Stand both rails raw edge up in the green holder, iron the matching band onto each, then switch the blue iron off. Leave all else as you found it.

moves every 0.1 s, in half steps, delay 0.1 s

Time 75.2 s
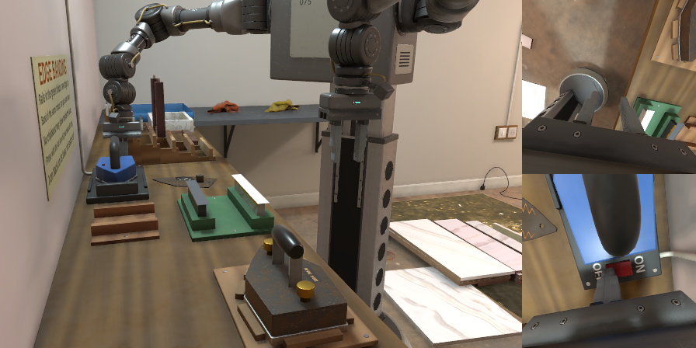C516 R396587580504599485404499471000e411480635 L543553462500600500404500471039e583453429

hold
R500488500
R500464500
R498442499
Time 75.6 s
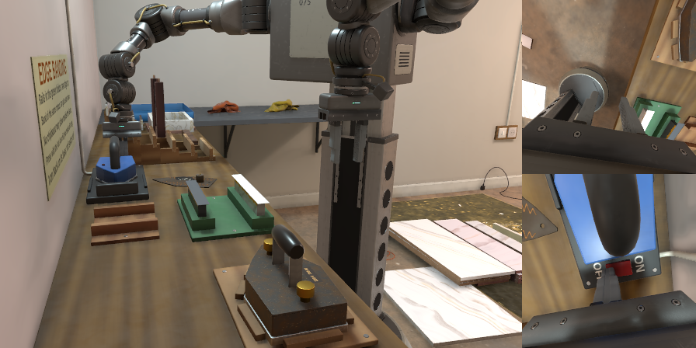C516 R396586580504599485404500471000e412480635 L543554462500600500404500471039e583453429

R500438500
R502458501
hold
hold
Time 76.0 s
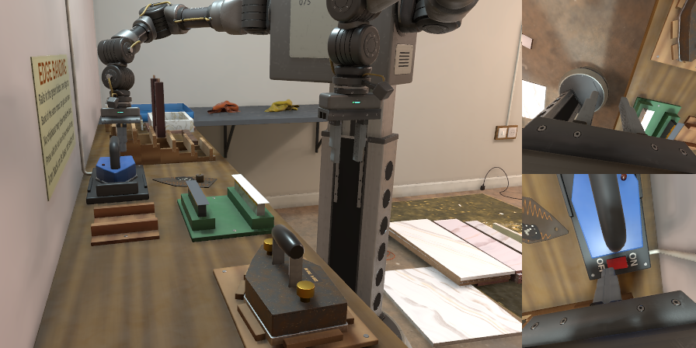C516 R396576580504599485404499471000e413478640 L543553462500600500404500471039e583453429

R500502500
hold
R508492502500500500540
R517480505500500500540
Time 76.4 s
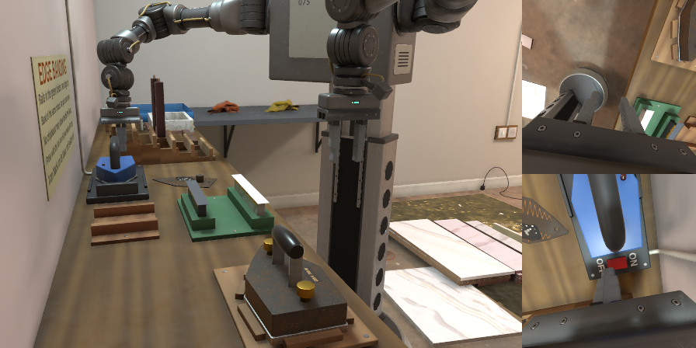C516 R396576580504599485404500471000e413478640 L542553462500600500404500471039e583453429

R533466509500500500540
R548450516500500500540
R551446517500500500531
R544456513
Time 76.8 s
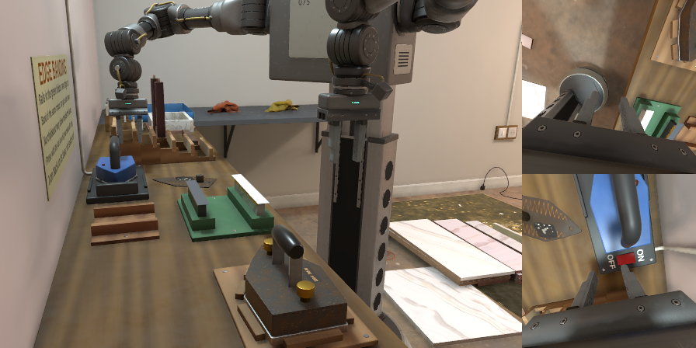C516 R403568582504599485404500471050e416477645 L542553462500600500404500471039e583453429

R529472508
hold
hold
hold
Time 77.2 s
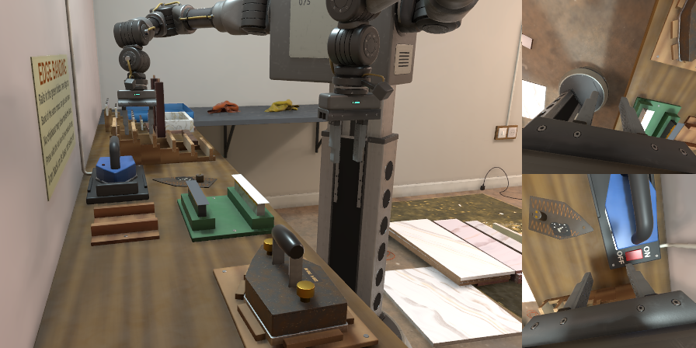C516 R408563584504599485404500471060e419477650 L543553462500600500404500471039e583453429

hold
hold
hold
hold
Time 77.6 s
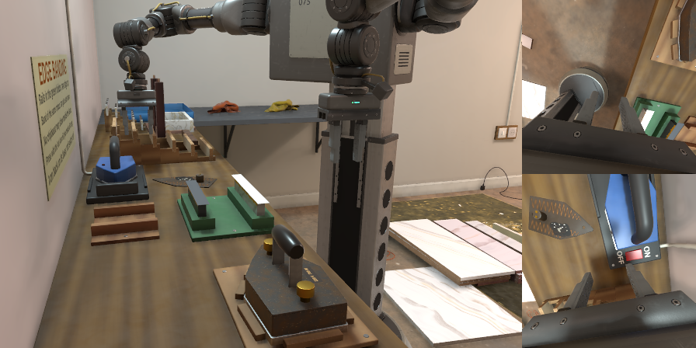C516 R408564584504599485404500471060e419477650 L543553462500600500404500471039e583453429

hold
hold
hold
hold
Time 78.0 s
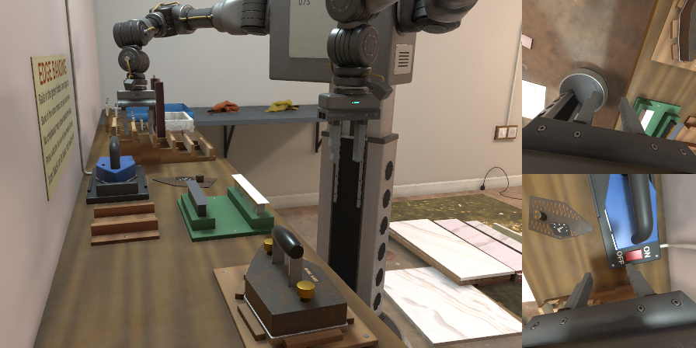C516 R408564584504599485404500471060e419477650 L543553462500600500404500471039e583453429

hold
hold
hold
hold
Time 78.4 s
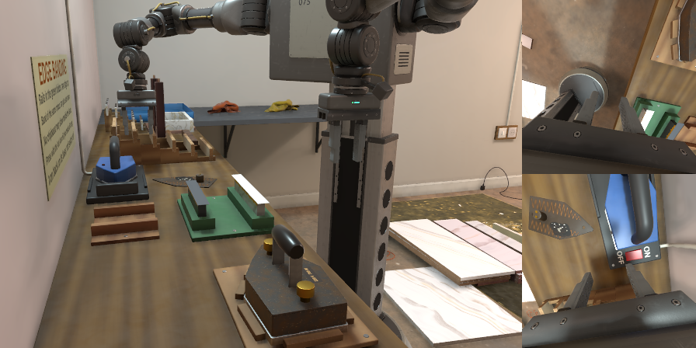C516 R408564584504599485404500471060e419477650 L543553462500600500404500471039e583453429

done
